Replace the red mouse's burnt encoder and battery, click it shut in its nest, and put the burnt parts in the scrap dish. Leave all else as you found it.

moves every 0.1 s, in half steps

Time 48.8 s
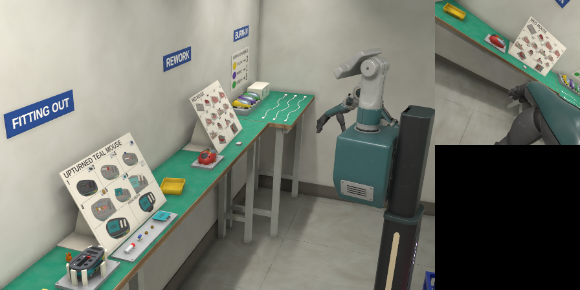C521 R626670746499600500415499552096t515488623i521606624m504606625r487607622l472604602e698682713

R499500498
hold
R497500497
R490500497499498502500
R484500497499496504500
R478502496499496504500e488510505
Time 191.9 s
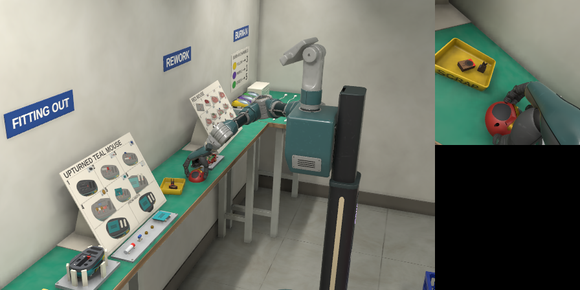C521 R484716732501600500405501532059t515511624i524584626m506585625r490540563l479539557e557656790

Rt501523497i499488499m500488498r500500497l501500497
Rm500487498r500500497
R501498498l501501498
R501490498r500501497l500500498
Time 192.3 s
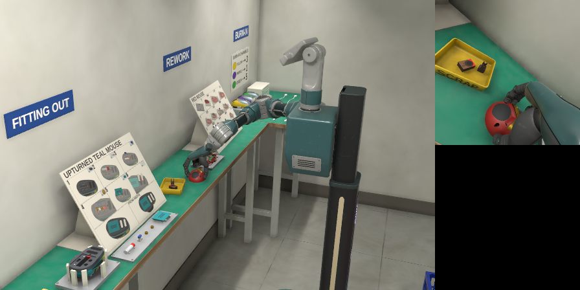C521 R484715732501600500405501532058t515511624i524583626m506585625r490540560l479540555e557656790

R501478498500502500500
R500458500m500488498r500501497l500500498
R500442500
R501436498
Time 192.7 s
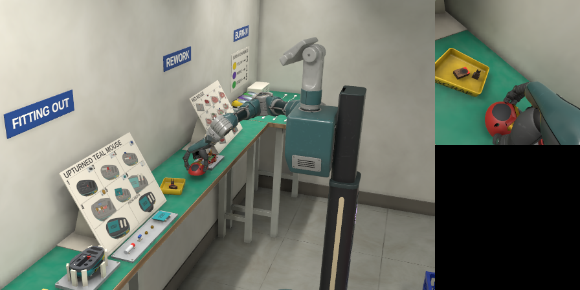C521 R484706732500600499406501533058t515511624i524583626m506585625r490541557l479540552e557652791

R501440496r500501499l500501499
R501462498
R501486498
R501500498500500500500r500501499l500501499
hold
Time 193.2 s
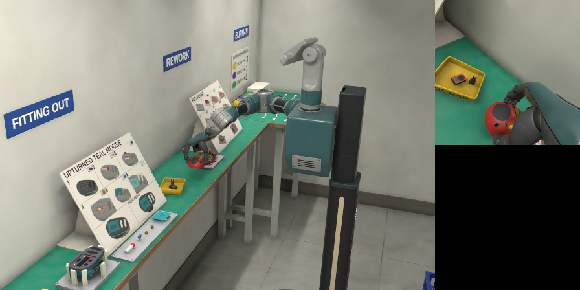C521 R484700732500600499406501533058t515511624i524583626m506585625r490542556l478541551e557649791

hold
R503498497
R507494512e514490508
R510488543e539488522
R515488569e563488533
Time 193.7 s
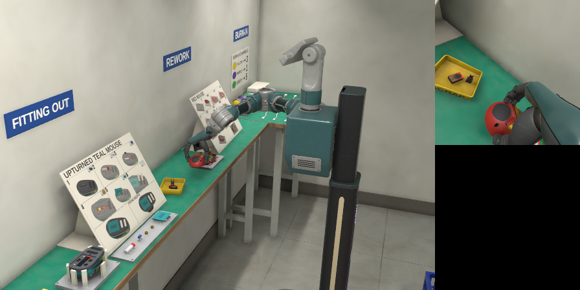C521 R485699736500600499406501533058t515511624i524583626m506585625r490542556l478542551e561647793

R519494583
R522498588500498500500
R521500590
R521504590
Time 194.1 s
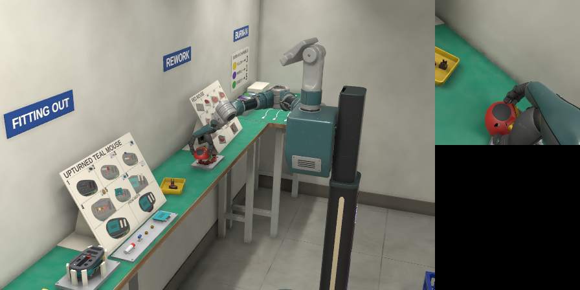C521 R489698755500600499405501532058t515511624i524583626m506585625r490542556l478542551e577647800

R519506589501500498500
R518514574
R510528549502500501500
R506532523e520500504
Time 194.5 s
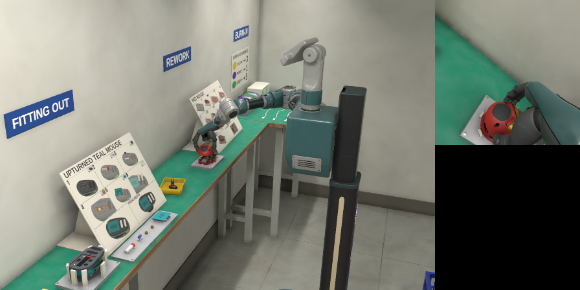C521 R492702771501600499405501532058t515511624i524583626m506585625r490542556l478542551e589648802

R504516507e506500500
Re506498502
hold
hold
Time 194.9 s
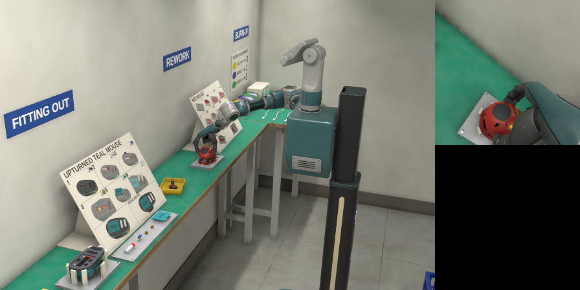C521 R493704772500600500405501532058t515511624i524583626m506585625r490542556l478542551e590647803

hold
R499512498
R497524497501498498500
R499526498
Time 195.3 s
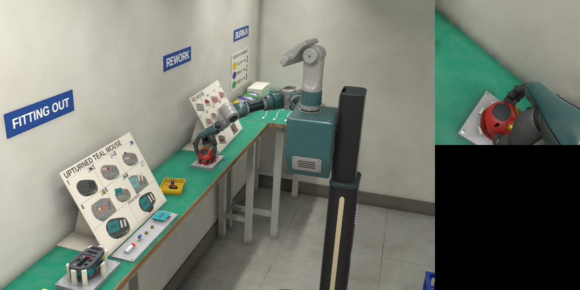C521 R492706772501600500405501531058t515511624i524583626m506585625r490542556l478542551e589648802

R501518498
R502508499
hold
hold
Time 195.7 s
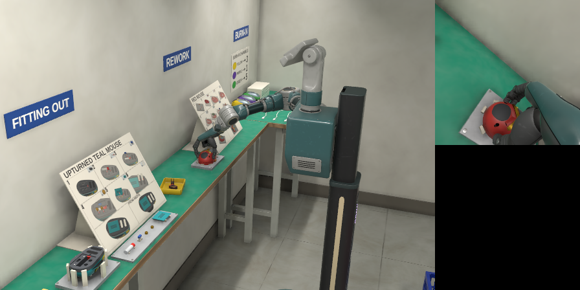C521 R492709772501600500405501531058t515511624i524582626m506585625r490542556l478542551e589649802

R501508498498500501500
R501516498495500503500
R502520499493500502500
R502526499494500500500
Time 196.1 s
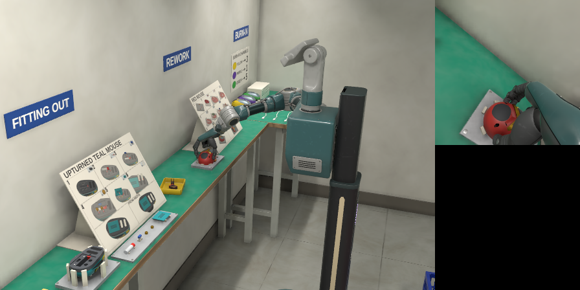C521 R492710772499600497405500531058t515510624i524582625m506584625r490542556l478542551e590649802

R502526499
hold
R502524499499500498500
hold
